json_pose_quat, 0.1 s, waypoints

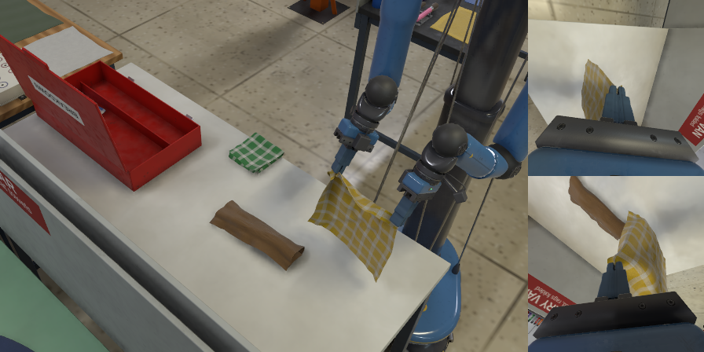R 462 -96 294, 50 -7 -87, -68 59 -44, 2. L 498 110 290, 49 -8 -87, 86 -15 50, 2. Base. Camera 1347 427 1305, -52 -46 -72, -68 73 3
{"right": {"position": [0.462, -0.096, 0.294], "rotation": [0.213, -0.428, 0.866, -0.148], "gripper": 0.002}, "left": {"position": [0.498, 0.110, 0.290], "rotation": [0.195, 0.739, 0.623, 0.166], "gripper": 0.002}, "base": [0.000, 0.000, 0.000]}

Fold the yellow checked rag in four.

{"right": {"position": [0.463, -0.125, 0.288], "rotation": [0.194, -0.339, 0.908, -0.151], "gripper": 0.000}, "left": {"position": [0.526, 0.074, 0.283], "rotation": [0.198, 0.761, 0.598, 0.156], "gripper": 0.000}, "base": [0.000, 0.001, 0.000]}
